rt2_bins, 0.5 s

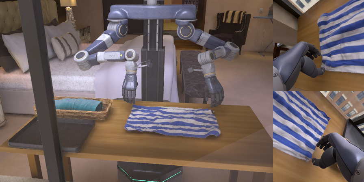R 381 -64 72, -21 -1 -98, 98 2 -21, 42, tips 15 18 124, 21 75 125, 4 75 125, -13 76 122, -28 77 109. L 378 350 72, -21 0 -98, -89 -41 19, 43, tips 15 -18 124, 21 -76 126, 4 -76 125, -13 -76 122, -28 -78 109. Base. Camera 1648 150 617, -92 -14 -36, -15 99 -1

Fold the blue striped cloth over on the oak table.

0 142 103 166 130 102 138 143 128 128 128 128 128 128 128 128 128 128 128 128 128 128 128 141 153 166 126 103 67 141 128 128 128 128 128 128 128 128 128 128 128 128 128 128 128 128 128 128
